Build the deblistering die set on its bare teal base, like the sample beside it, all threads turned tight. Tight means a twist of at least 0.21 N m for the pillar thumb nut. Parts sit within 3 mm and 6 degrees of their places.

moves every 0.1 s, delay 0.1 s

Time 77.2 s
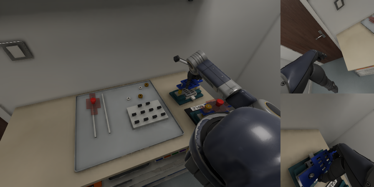C544 R575625402500600502560499580059t515497625i515598626m506545563r490543556l478541551e595585309 L359565235500600500556500417096t515512623i521394624m504394625r487393622l472396602e392567161 E466544

R500510499
R500505499t499523501
hold
hold
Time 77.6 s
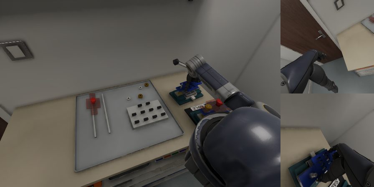C544 R575628402500600502560499580060t515497624i515599625m506545563r490543556l478541551e594587309 L359565235500600500556500417096t515512623i521394624m504394625r487393622l472396602e392567161 E466544

R500499499t500517501i501484502
Rt500506501i500495501
Rt500499500i500501500
Rt500498500i500502500
Rt500497500i500502499
R500498499t500503501i500496501m500499511r500498510l501498509
R500492499500499500500t500513502i500487503m500499509r500498508l501498507
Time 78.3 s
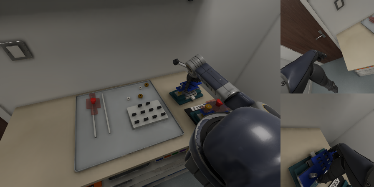C544 R575627402500600502560498580062t515495625i515599626m507544568r490541560l479540555e594587309 L359565236500600500556500417096t515512623i521394624m504394625r487393622l472396602e392567161 E466544

R499483498500498500500t501521502i501481503m500499505r500499504l500499503
R495473495500494500500t501520501i501483502m500500497r500500497l500500498
R489467491500490500500m500500497r500500497e507484498
R480469485500487500500t500506499i500498499m500500497r500500497l501501498e508485495
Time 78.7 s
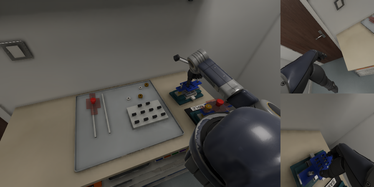C544 R573617400500600502552498585030t516515626i516577629m507544568r490541561l478540555e596582308 L359565235500600500556500417096t515512623i521394624m504394625r487393622l472396602e392567161 E466544

R479479483500488500500t499491498i499518496m500500506r500500506l500500504
R488491490t499498498i499511496
R498498498500498500500t499507499i499506497
R501500500t500512499i500498498r500500502
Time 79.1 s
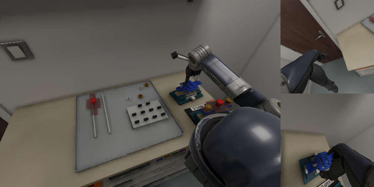C544 R567612396501600502542498591033t515517625i515586626m507543574r490541566l478539559e598581307 L359565236500600500556500417096t515512623i521394624m504394625r487393622l472396602e392567161 E466544

Rt500513500i500490500
Rt500509500i500490500
Rt500502500i500488500
Rt500502500i500487500
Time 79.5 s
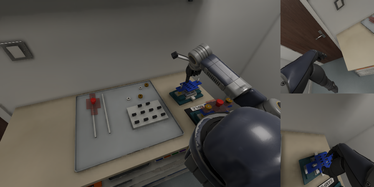C544 R567612396501600502542498591018t515527624i515576626m507544574r490540566l478539559e598581307 L359565236500600500556500417096t515512623i521394624m504394625r487393622l472396602e392567161 E466544

Rt500502499i500496499
Rt501512497i501490497m500500498r500500497l501500499
R498498498500499500500t500499500i500498500m499500500r500500499l501500500
R494495495500496500500t501504499i501491499m500500499r500500499
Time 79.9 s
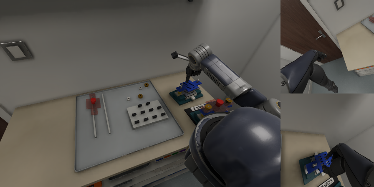C544 R566612395501600502541498591008t515531623i516566625m506543573r490540565l479539559e598581307 L359565236500600500556500417096t515512623i521394624m504394625r487393622l472396602e392567161 E466544

R488494490500493500500t501507498i502487497m500500497r500500498l500500498
R481498485500490500500t500497501i500501500m500500501r500500501l500500501
R474504481500486500500t500503500i500498500m500500501r500500501l500499500
R470508478499484500500t499493502i498508502m500500503r500500502l500500502e503507491
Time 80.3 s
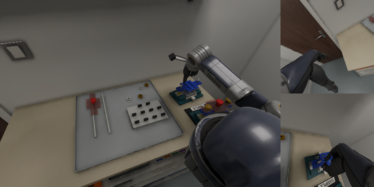C544 R559611390500600502528498596005t515532623i516561624m506543573r490540565l479539559e599583304 L359565236500600500556500417096t515512623i521394624m504394625r487393622l472396602e392567161 E466544

R469511477499483500500t500502500i499499500m500501500l501500500e502506492
R468513477499483500500t500496501i499504501m500500501l500500501e501509492
R468515477500483500500e500511492
R469516477500483500500
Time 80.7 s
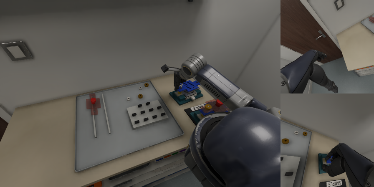C544 R543618379501600501499499600009t515530624i515564625m506544575r490540566l479539560e599586301 L359565236500600500556500417096t515512623i521394624m504394625r487393622l472396602e392567161 E466544

R469517477499483501500
R470518478499483501500
R473520480499484500500e498510495
R477521483500486500500e498508495
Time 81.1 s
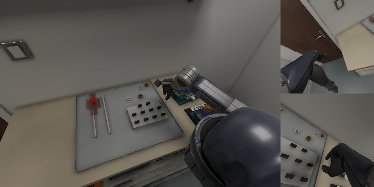C544 R530627370501600500474500597010t515529624i515564625m506543575r490540566l478539560e598592298 L359565236500600500556500417096t515512623i521394624m504394625r487393622l472396602e392567161 E466544

R484520488500490501500
R493518494500494501500
R499513498
R501506499
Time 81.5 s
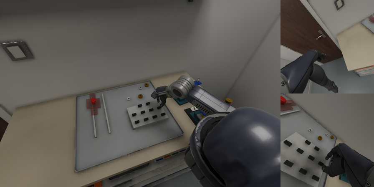C544 R527633368500600500467500594010t515529624i515564625m506543575r490540566l478539560e597596296 L359566236500600500556500417096t515512623i521394624m504394625r487393622l472396602e392567161 E466544

hold
hold
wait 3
R502499500
hold
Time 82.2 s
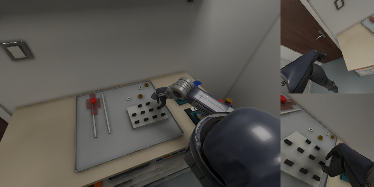C544 R527634368500600500467500594010t515529624i515564625m506543575r490540566l478539560e597596295 L359566236500600500556500417096t515512623i521394624m504394625r487393622l472396602e392567161 E466544

hold
R501500499
hold
R500504499
R500511499
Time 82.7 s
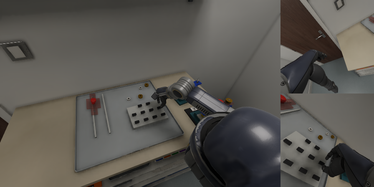C544 R527635368500600500467500594010t515529624i515564625m506543575r490540566l478539560e597596295 L359565236500600500556500417096t515512623i521394624m504394625r487393622l472396602e392567161 E466544

R500515499
R500515499500499500500
R500511500t499505500i500496500
hold
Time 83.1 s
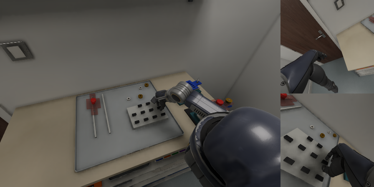C544 R527640368500600500466500594009t515529624i515564625m506543575r490540566l478539560e596599293 L359565236500600500556500417096t515512623i521394624m504394625r487393622l472396602e392567161 E466544

Rt500505500i500496500
R501500499t500505500i500496500
Rt500504500i500496500
Rt500504500i500495500
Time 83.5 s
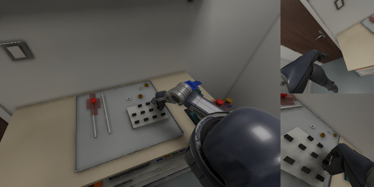C544 R527641368500600500466500594001t515535625i516559626m506543575r490540566l478539560e596599293 L359566236500600500556500417096t515512623i521394624m504394625r487393622l472396602e392567161 E466544

R501497499t500501499i500498499
R501492499t501506498i501494498m500500498r500500499l501500499
R500487500t501510496i502490496m500500497r500500497l501500497
R500485499t502512496e502490508
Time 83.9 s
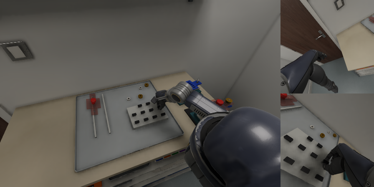C544 R527638368500600500466500594000t515536624i516558625m506544573r490540565l479539559e596598294 L359565236500600500556500417096t515512623i521394624m504394625r487393622l472396602e392567161 E466544

R501488499t501511496i502490496m500500497r500500497
R501494499m500500497r500500497l501500497
Rt501510497m500500497
R500499500m500500497r500500497
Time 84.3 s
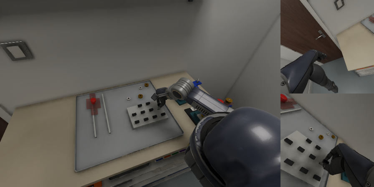C544 R527635368500600500466500594000t515537624i516558625m507544570r490540561l479539555e597596295 L359565236500600500556500417096t515512623i521394624m504394625r487393622l472396602e392567161 E466544

Rm500500497r500500497l500500498
hold
R502496499i501490497m500500497r500501497l500500498
R502488500
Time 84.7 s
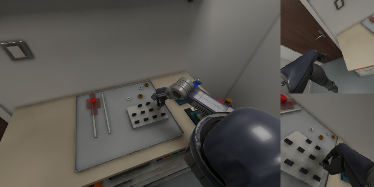C544 R527633368500600500466500594000t515537624i516558625m507544566r491540558l479539553e597596295 L359565236500600500556500417096t515512623i521394624m504394625r487393622l472396602e392567161 E466544

R504479502
R508471505499499500500m500501497r499501499l500501499
R514466511
R521464517500498500500e507475507
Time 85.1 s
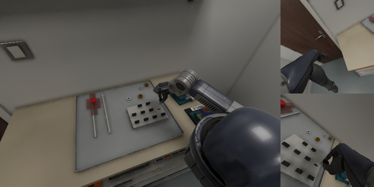C544 R530622371500600499466501594000t515537624i516558625m507545563r490541557l479540552e599589299 L359565236500600500556500417096t515512623i521394624m504394625r487393622l472396602e392567161 E466544

R527465521r500501499l500501499e507476505
R531469524500499500500e505480505
R533474527500498500500e503484505
R534477529e501486506
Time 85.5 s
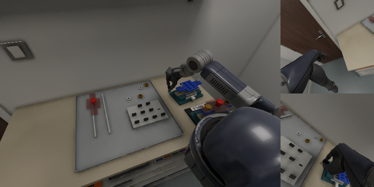C544 R545608383500600499463501593000t515537624i516558625m507545563r490542556l478541551e601580301 L359565236500600500556500417096t515512623i521394624m504394625r487393622l472396602e392567161 E466544

R536481529501499500500e499488508
R537486529501498500500e498490509
R538490530500498500500e496492511
R538495531e494493513
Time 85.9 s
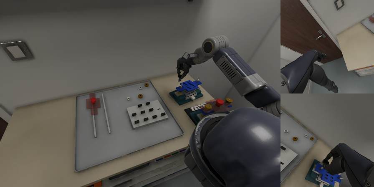C544 R561602397500600499460501592000t515537624i516558625m507545563r490542556l478541551e600576305 L359565236500600500556500417096t515512623i521394624m504394625r487393622l472396602e392567161 E466544

R537503531501499500500e492497515
R536512529501498499500e491499515
R531521524
R521528516500499500500
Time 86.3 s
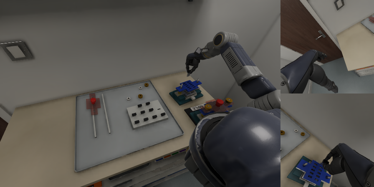C544 R573607408500600499458501591000t515537624i516558625m507545563r490542556l478541551e596575311 L359565236500600500556500417096t515512623i521394624m504394625r487393622l472396602e392567161 E466544

R512529508
R505523502
R501514500501500499500
hold
